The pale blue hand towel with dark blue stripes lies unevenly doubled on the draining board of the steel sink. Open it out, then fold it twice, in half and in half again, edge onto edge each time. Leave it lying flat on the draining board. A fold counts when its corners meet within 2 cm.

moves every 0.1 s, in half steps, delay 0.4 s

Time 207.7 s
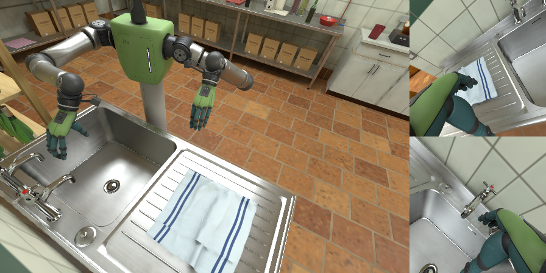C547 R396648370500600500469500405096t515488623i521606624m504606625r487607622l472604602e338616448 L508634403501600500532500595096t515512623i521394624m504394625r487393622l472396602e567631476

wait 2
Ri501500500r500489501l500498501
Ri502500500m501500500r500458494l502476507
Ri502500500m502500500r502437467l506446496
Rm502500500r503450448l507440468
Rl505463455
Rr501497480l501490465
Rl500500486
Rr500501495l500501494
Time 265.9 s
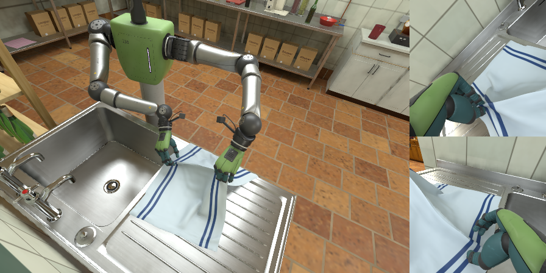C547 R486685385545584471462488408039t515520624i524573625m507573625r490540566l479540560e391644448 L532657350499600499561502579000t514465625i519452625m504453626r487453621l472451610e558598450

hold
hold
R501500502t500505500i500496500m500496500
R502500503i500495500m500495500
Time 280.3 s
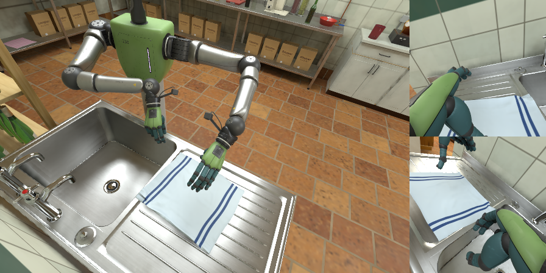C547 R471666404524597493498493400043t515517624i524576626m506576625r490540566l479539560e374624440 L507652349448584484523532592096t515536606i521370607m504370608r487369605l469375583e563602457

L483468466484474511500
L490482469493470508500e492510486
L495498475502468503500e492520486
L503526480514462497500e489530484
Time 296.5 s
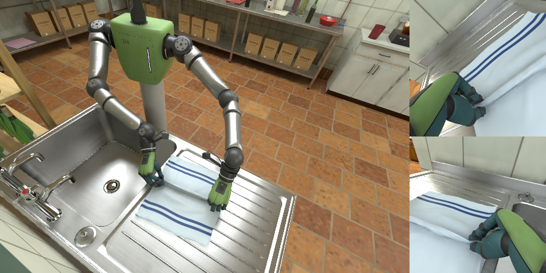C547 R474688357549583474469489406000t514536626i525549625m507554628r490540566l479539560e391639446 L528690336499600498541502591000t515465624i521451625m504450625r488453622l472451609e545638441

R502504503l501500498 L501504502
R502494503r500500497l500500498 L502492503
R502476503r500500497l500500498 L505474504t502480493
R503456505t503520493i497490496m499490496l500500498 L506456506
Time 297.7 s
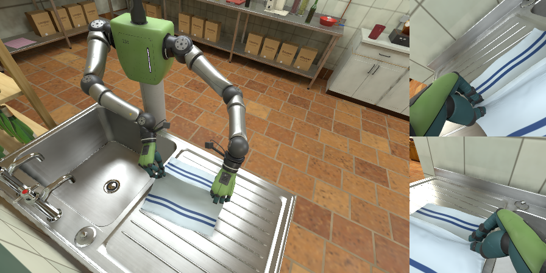C547 R476675360549583475469490406000t514537626i525548625m506553626r490541557l478541552e388634443 L530677338499600499541502591000t515465625i521451625m505450625r488453622l472451609e549633443

R510480510497496499500 L506478503497502499500
R522460522495490498500 L513456507496504500500
R531442531494486497500 L517436511496504500500
R536436535494484497500e486476492 L518426513496504500500
R539430542494482497500e487466489 L525422520494504501500
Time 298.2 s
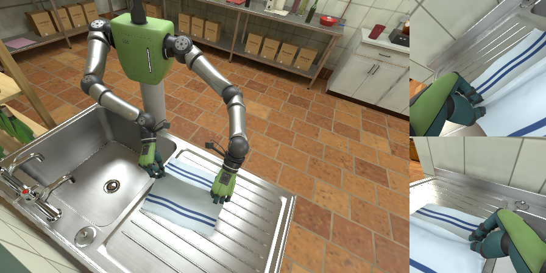C547 R476675360549583475469490406000t513537626i524548625m506553626r490542556l478541551e388634443 L530677338499600499541502591000t515465625i521451625m505450625r488453622l472451609e549633443

R541430548494480497500e486450487 L528426530494504501500
R540434556494482497500e489452488 L533430543494504501500
R538440559495484496500e494468494 L537438557496504500500
R540440564497484495500e497472495 L541440566496504500500
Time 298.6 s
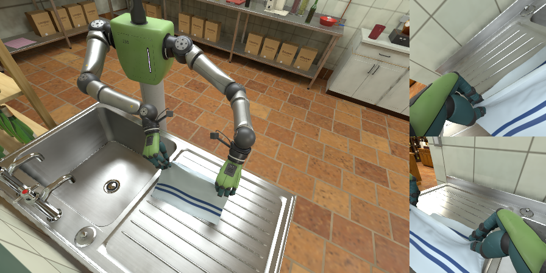C547 R482663366553581476478486404000t513537626i524548625m506553626r490542556l478541551e386630442 L533664340499600495544505590000t515465625i521451625m505450625r488453622l472451609e553629446

R540442564497482495500e499452494 L540444567497504502500
R541450569497480495500e500454496 L542450571497502502500
R541460569496480493500e499480498 L543458572496502500500
R543476572497476486500e498508501 L546472575496504500500
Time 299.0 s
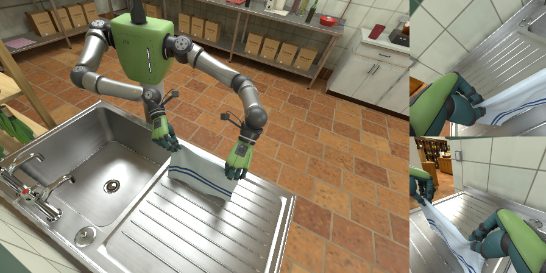C547 R491649378558579479490482402000t514537626i524548625m506553626r490542556l478541551e384621440 L540649349499600491546509588000t515465625i521451625m505450625r488453622l472451609e561621455

R543490572496474481500e497526502 L546488575497504502500e515412588
R543500572496474481500t502514496m500494497e497536504 L546498575497502502500
R543502572496474481500t502513496e503540505 L545502573497502502500
R544506574496474480500e506546506 L547504577497502499500
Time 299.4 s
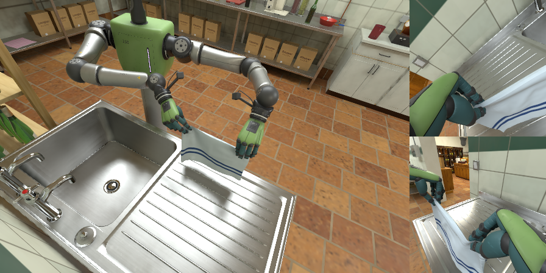C547 R500638394564576486503479402000t514537626i524548625m506552626r490542556l478541551e384613439 L549638365498599487548512587000t515465625i521451625m505450625r488453622l472451609e570606473

R540516567495476482500 L544514571497502499500
R531544551495484487500t502515495i497493497 L534544552498502501500
R518574533494494494500t502517495i497492497m499493497 L522574531
R508590514495504498500t502518494i497491497m499492496 L508592510
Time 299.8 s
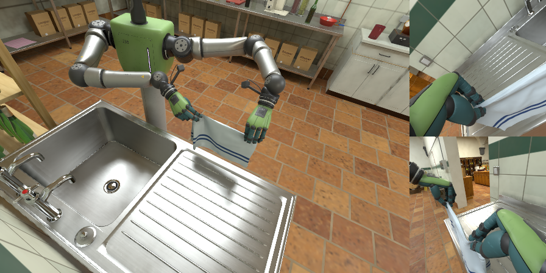C547 R510636410575566498519475405000t514538626i525549625m506552626r490542556l478541551e384620440 L559636382497599484550515585000t515465625i521451625m505450625r488453622l472451609e571589492

R496592497495510503500t503520493m499491496 L496592493
R481580474499514510500t503521492i496490496m499490495 L482580467500502500500
R467564450502518515500t503522492i496489496r500501499 L470566446
R459546431503520517500t502520493i496490496m499491495e490490494 L459548431
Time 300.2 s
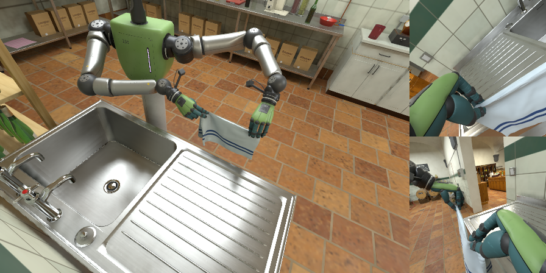C547 R517645422581559504527469409000t514538626i524549625m507552626r490542556l478541551e386635443 L566645394497598483551517585000t515465625i521451625m505450625r488453622l472451609e571588502

R455536427504520519500t502519493e491476489 L455536427500500500500
R453530423506522519500t503521492e495474487 L454532422501500502500
R455528424506522519500t502515495i498493497m500493497e501476490 L454530422
R455528424504520516500t502514496m500494497e502480492 L454530422
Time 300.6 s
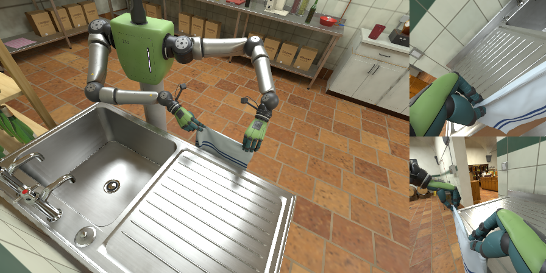C547 R514663416577563495520469407000t514538625i525549625m506552626r490543556l478541551e386646448 L563663387496598483551517584000t515465625i521451625m505450625r488453622l472451609e573595494

R454528422505518513500t502513496i498494498e501484493 L452530422501502502500
R453528423505518509500e500490496 L452528422
R453526423505516504500t502514496 L453528421499502503500
R452526422505514502500t502513496r500500501 L453524421499502503500
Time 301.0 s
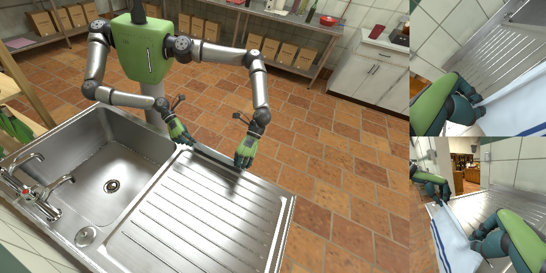C547 R504671399566574486509474404000t514538625i524549625m506552626r490543556l478541551e385641446 L553670371495599484551516584000t515465625i521451625m505450625r488453622l472451609e571605478

R452526422503512501500 L452526422501502502500
R455524427501508497500t502514496e499498498 L455524424
R457522430500504496500t502513496e499496498 L457522430500502500500
R463516443498502497500t502514496e502500499 L464516444
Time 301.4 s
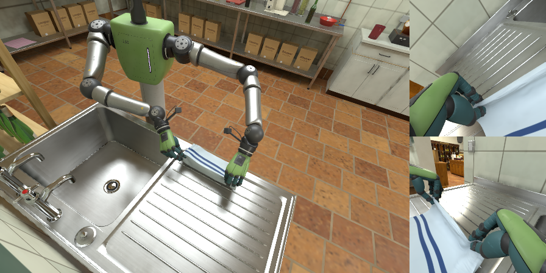C547 R493677382559579481498478402000t514538626i525549625m507552626r490543556l478541551e385639445 L542677353493599484552517583000t515465625i521451625m505450625r488453622l472451609e565617461

R474514457498502497500t502516495i497493497m499493497r500500499e505502502 L474512457498500501500
R482514471t502514496i498494498m499494497e505502502 L483514470
R489516484t502513496e505504502 L489516481
R496510493 L495510491500500500500
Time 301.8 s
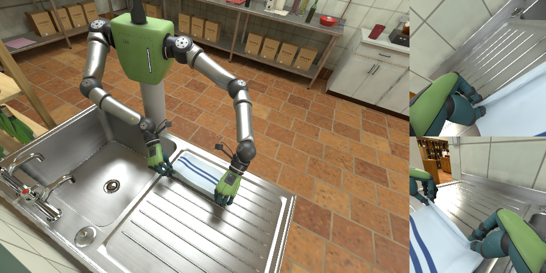C547 R483682365559578479491480402000t514538626i525549625m507552626r490543557l478541551e385639445 L532682336492599485554517583000t515465625i521451625m505450625r488453622l472451609e552626445

L499504498
R500500500
hold
Rt502512496i497495498m500495497r500500501 Lm500504498
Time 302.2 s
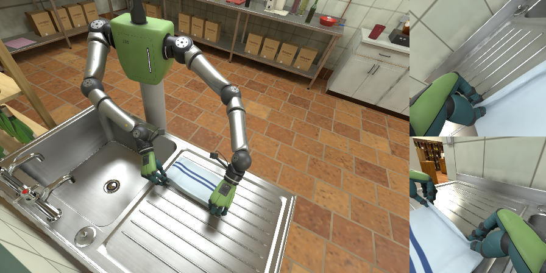C547 R479686358560577478490480403000t514538626i525549625m506553626r490543556l478541551e386639445 L528685329491598485554517583000t515465625i521451625m505450625r488453622l472451609e545629437

Rt501504498i499503500m500502499r500499502l500500501 Lt501490497i500500499m499496500r499492501l498493501
Rt501488500i501517502m500517500r500498506l501498506 Lt500508500i500482502m499484501r499480501l497481502
Rt501477499i501526500m500520499l501498507 Lt500520500i500473501m500473501r499471500l500469500
Rt501477500i499524500m500522500 Lt500524500i500476500m500480500r500480499l502476499
Ri498516499r500500502l500500503 Lt500515500i500484499m500486500r501491499
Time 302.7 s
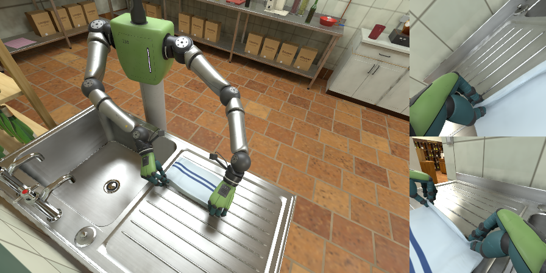C547 R479686358560577478490480403000t514538625i525549625m506553626r490543556l478541551e386639445 L528686329491598485554517583000t515465625i521451625m505450625r488453622l472451609e544629437

Rr500500502 Li500493499r501493499l502495499
Rr500500502
Rr500500502
Lm500500499
